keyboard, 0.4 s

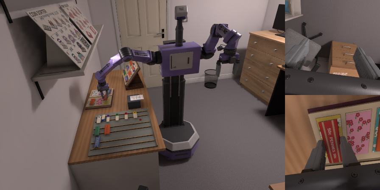R -402 807 1389, 1 100 0, -100 1 -8, 33. L 473 474 1001, 0 100 0, 99 0 10, 94. Base. Camera 884, -4 51 86, 100 8 0

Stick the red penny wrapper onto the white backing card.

R> a57 w71 x2
